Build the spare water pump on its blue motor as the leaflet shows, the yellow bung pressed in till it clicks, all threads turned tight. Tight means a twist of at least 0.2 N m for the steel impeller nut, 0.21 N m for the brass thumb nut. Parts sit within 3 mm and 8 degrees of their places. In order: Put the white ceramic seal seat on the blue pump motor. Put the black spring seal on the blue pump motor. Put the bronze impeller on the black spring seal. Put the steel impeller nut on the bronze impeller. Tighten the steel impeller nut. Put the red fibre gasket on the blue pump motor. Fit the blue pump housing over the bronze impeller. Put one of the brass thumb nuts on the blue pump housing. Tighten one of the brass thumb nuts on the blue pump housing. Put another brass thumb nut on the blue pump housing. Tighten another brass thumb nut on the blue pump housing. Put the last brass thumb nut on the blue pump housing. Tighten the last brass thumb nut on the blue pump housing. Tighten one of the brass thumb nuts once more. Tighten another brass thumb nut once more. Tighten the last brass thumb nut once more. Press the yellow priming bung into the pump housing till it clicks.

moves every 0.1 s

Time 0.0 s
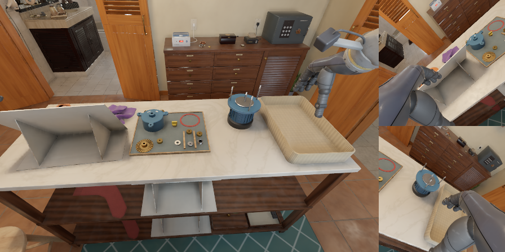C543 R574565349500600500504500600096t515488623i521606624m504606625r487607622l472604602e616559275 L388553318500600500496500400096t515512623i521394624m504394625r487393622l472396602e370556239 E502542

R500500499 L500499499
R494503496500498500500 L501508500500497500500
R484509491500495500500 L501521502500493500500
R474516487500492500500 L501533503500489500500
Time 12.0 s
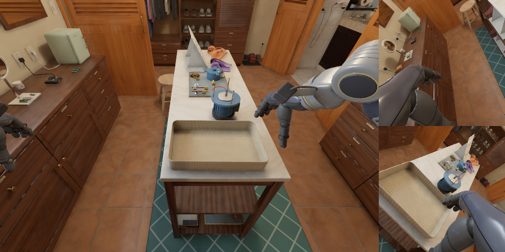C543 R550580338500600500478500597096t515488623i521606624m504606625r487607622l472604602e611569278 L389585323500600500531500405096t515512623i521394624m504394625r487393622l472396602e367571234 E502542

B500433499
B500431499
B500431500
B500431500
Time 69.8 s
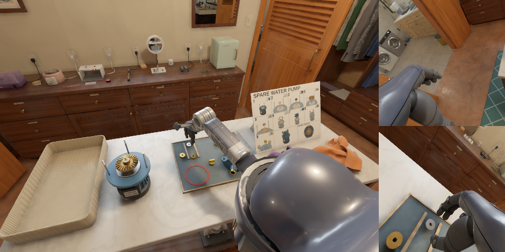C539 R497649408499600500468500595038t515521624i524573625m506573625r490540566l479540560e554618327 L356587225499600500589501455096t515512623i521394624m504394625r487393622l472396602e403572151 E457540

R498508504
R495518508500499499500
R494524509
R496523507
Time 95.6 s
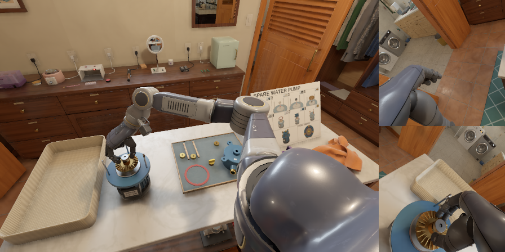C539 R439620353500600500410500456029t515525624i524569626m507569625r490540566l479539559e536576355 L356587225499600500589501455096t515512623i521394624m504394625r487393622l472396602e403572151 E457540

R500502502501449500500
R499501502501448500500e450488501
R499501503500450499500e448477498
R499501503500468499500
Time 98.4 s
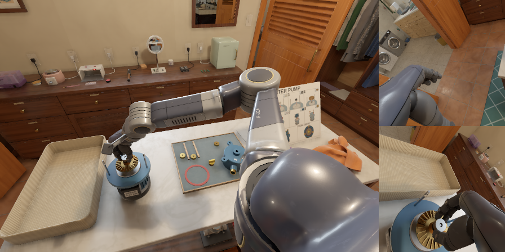C539 R439620353500600500417500556018t515530624i524562625m506564625r490542556l478542551e539555354 L357587225499600500589501455096t515512623i521394624m504394625r487393622l472396602e403573151 E457540

R499502503500543500500e460488502
R499502503500548500500
R499502503500551500500e443492498
R500502503500552500500
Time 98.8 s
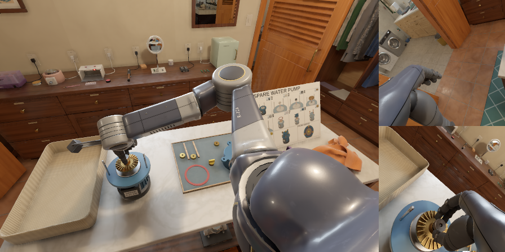C539 R439620353499600500474499597018t515530624i524562625m506563625r490542556l478542551e523554355 L357587225499600500589501455096t515512623i521394624m504394625r487393622l472396602e403572152 E457540

R500502503500552499500e441501491
R500502502500545499500t501507498i499496499m500496499
R500502502500525499500t500502500i500499500m500499500
Rt500499500i500502500m500501500
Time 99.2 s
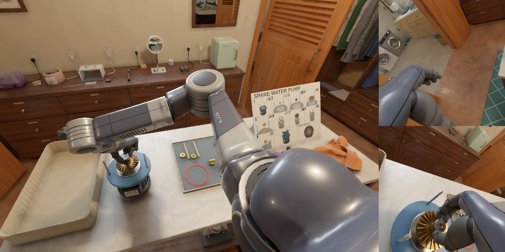C539 R439620354500600501524499597020t514528625i524562625m506563625r490542556l478542551e507556353 L357587225500600500589500455096t515512623i521394624m504394625r487393622l472396602e403572152 E457540

Rt501498500i500503500m500503500
R500502501t501497500i500504500m500504500
Ri500504500m500504500
Rr500500501l500500501
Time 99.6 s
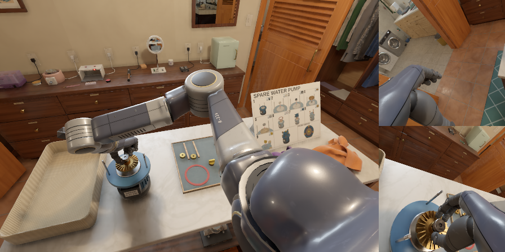C539 R439620353500600501525499597027t515526625i524567625m506568625r490542556l478542551e506556353 L357587225499600500589501455096t515512623i521394624m504394625r487393622l472396602e403572151 E457540

Ri500502500r500500503l501498503
Rt500499500r500499503l501497504
Rr500498507l500499504
R500502502499492500500r500499505l500500503
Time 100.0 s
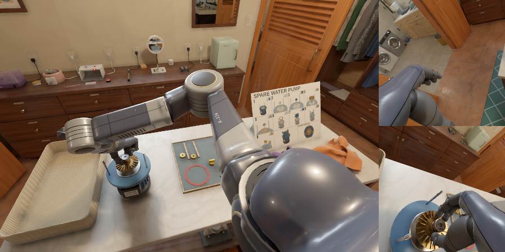C539 R439620353500600501523499597029t515525625i524568625m506568625r490540562l478540556e506556353 L357587225499600500589501455096t515512623i521394624m504394625r487393622l472396602e403572151 E457540

R500502502499472500500r500500504l500500503e518488503
R500502502500455500500r500500502
R501502502500449500500r500500502e542487504
R501502502499449500500l501500501
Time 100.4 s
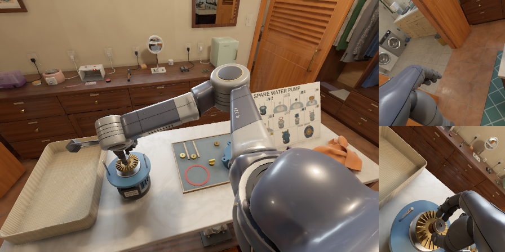C539 R439620353501600500459500591029t515525625i524568625m506568625r490540565l478539558e522554355 L357587225499600500589501455096t515512623i521394624m504394625r487393622l472396602e403572151 E457540

R500502502499449500500l501500501e542495499
R499502501500451500500e533490496
R499502501500458500500e524490496
R499501502499463501500
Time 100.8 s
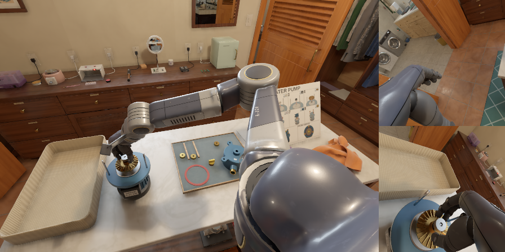C539 R439620353501600501411501545029t515525625i524568625m506568625r490540566l479539559e538553354 L356587225499600500589501455096t515512623i521394624m504394625r487393622l472396602e403573151 E457540

R499501503499465501500
R499501504499466501500
R499501503500466500500
R500501503500465500500e493528502
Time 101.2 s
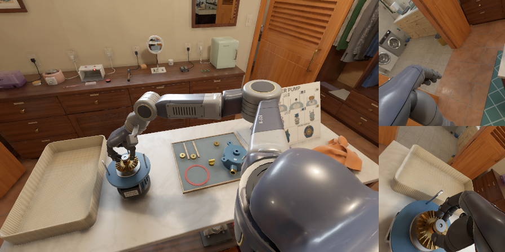C539 R439620353500600501400500495029t515525625i524568625m506568625r490540566l479539559e542563354 L356587225499600500589501455096t515512623i521394624m504394625r487393622l472396602e403572151 E457540

R500502503500461500500
R499502503500457500500
R499502503500453500500
R499502503500449499500e456498502
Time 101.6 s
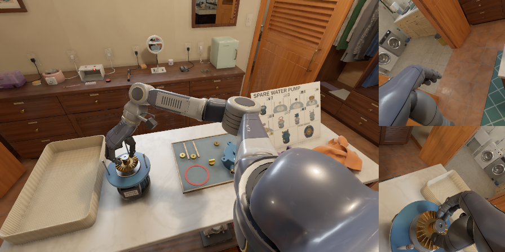C539 R439620353500600500425500434029t515525625i524568625m506568625r490540566l479539559e532576355 L356587225499600500589501455096t515512623i521394624m504394625r487393622l472396602e403572151 E457540

R499502503501448499500
R499501503501449500500e448487497
R499502503500466500500
R499501503500487499500
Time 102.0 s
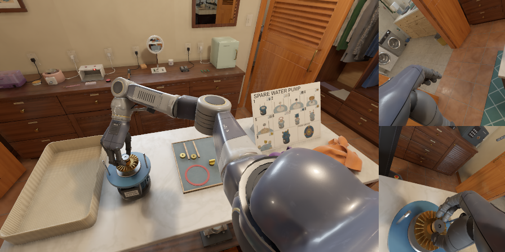C539 R439620353499600500475499403029t515525625i524568625m506568625r490540566l479539559e513574354 L357587225500600500589500455096t515512623i521394624m504394625r487393622l472396602e404573151 E457540

hold
R501502504t500503500i500498500m500498500
Rt500506500i500495500m500495500
hold
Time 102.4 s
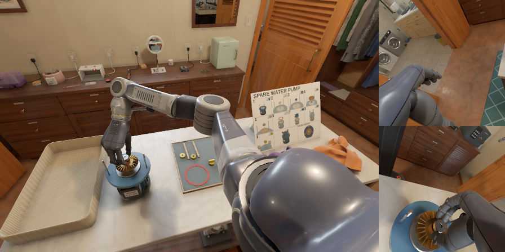C539 R439620353500600500476500403023t515528625i524565625m506565625r490540566l479539559e511573354 L357587225499600500589501455096t515512623i521394624m504394625r487393622l472396602e403573151 E457540

Rt500501500i500495500m500495500
Ri500495500m500495500
Ri499495500m500500499
Rt500507498i499499499m500499499
